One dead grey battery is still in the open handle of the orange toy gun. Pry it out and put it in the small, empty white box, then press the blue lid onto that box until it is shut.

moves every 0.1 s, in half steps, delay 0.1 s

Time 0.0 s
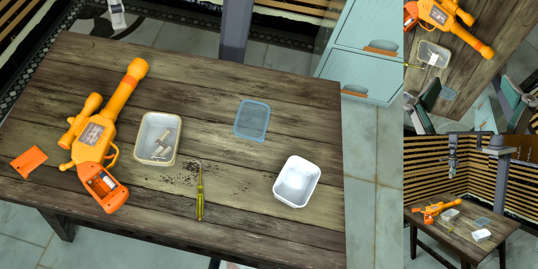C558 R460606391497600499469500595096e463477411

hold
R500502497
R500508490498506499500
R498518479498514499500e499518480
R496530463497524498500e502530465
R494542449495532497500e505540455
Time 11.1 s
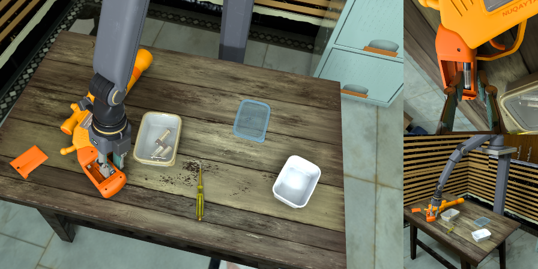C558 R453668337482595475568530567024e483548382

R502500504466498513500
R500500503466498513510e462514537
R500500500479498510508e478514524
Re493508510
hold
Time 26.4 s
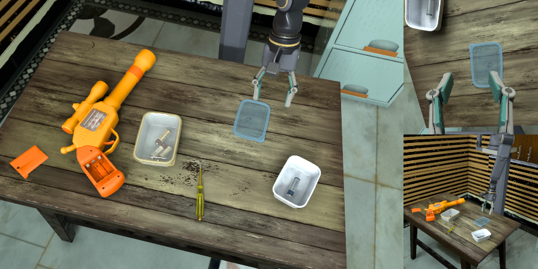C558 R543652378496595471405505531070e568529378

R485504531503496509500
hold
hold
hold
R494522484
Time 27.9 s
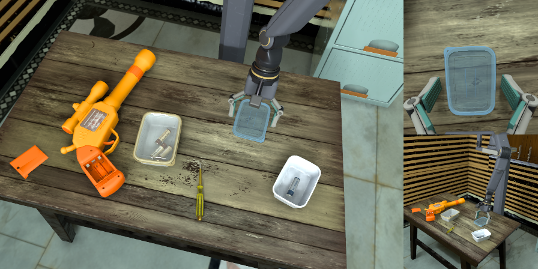C558 R536674373491596472404500528096e562548381

R500500500500500500484
R500500500
hold
hold
hold
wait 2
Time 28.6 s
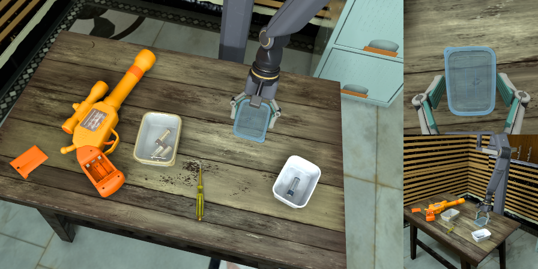C558 R536674373491596472404500528084e562548381

hold
R500500500500500500494
hold
hold
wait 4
R500468500
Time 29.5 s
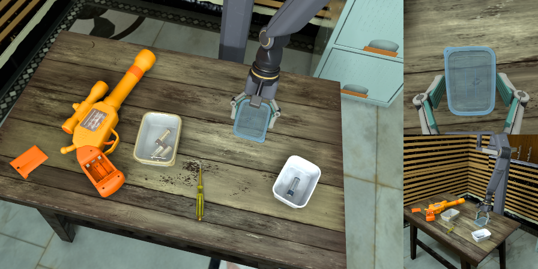C558 R536674373491596472404500528083e562548381

R501436498
R508422486499502494500
R517422468497504491500
R530440443496510485500
R544464419494514481500e464448475
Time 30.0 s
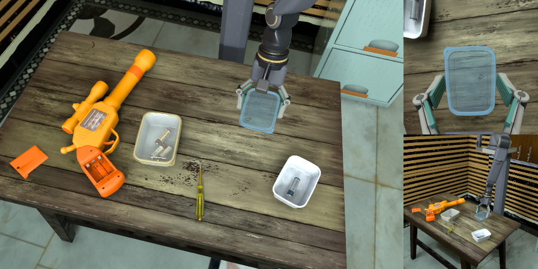C558 R540655366497595470405507532083e559529373

R549482405494516488500e487470491
R549494402496518499500e522490510
R549500402496520509500
R548504407495522518500
R542506422496520519500
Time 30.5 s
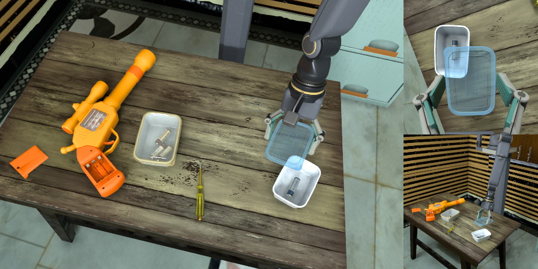C558 R553654339489594467413507548083e568529378

R535506439497514518500
R520504468498506510500
R507500490
hold
hold
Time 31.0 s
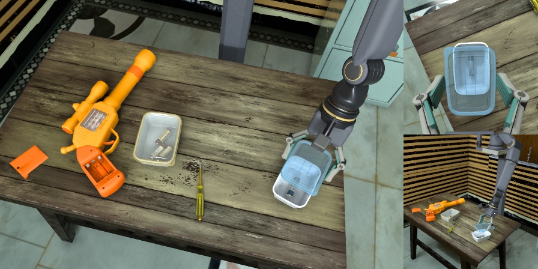C558 R558654330479592467416500554083e576537386

hold
hold
R493516493
R487532484
R486538485500498500500
R491534491
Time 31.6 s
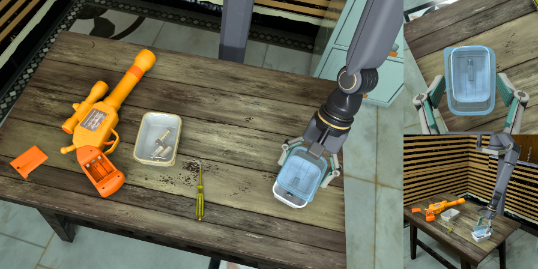C558 R556660328479592467415500553083e572544385

R496524495
R500514497
R498506496
R496502495
R498504496
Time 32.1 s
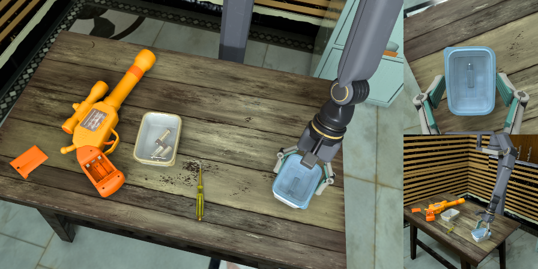C558 R555664327480592467415500553083e569548385

R498508499
R498510499
R500510500
hold
hold
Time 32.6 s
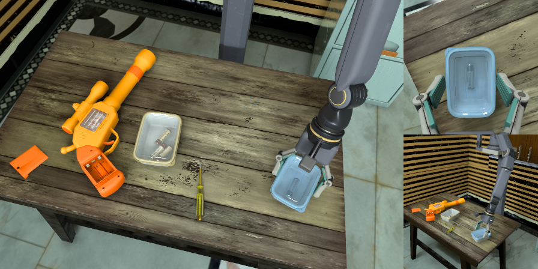C558 R555666326479592467415500553084e569550386

R500504500500500500510
hold
hold
hold
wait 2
R500496500
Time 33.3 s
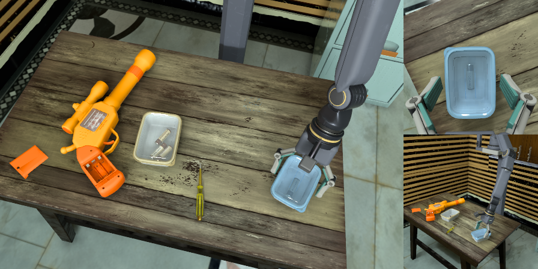C558 R555666326479592467415500553094e568551386

R501482498
R501470498
R501478498
R500492500
hold
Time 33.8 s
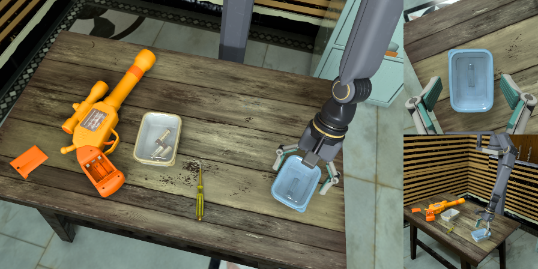C558 R555661326480592467415500553094e570546385

R500500500500500500466
hold
hold
hold
hold
hold
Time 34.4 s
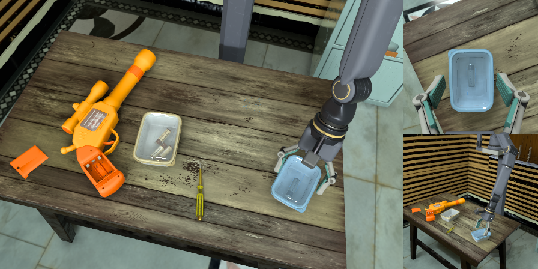C558 R555661326480592467415500553076e570546385

hold
hold
R500502500
R500506500
R502510501
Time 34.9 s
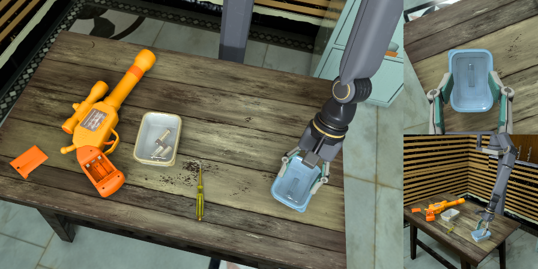C558 R555662326480592467415500553060e570546385

R502510501
R502514504
R503518507
R503520507
R503520507
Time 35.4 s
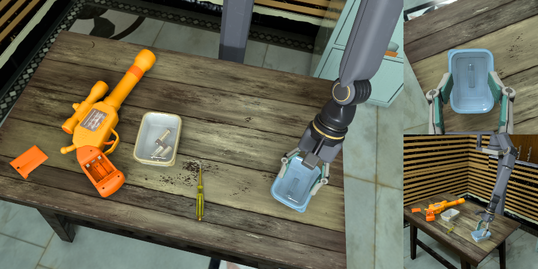C558 R555663326479592467415500553062e570548386

R503520507501500498497
hold
hold
R503518507500500497506
hold
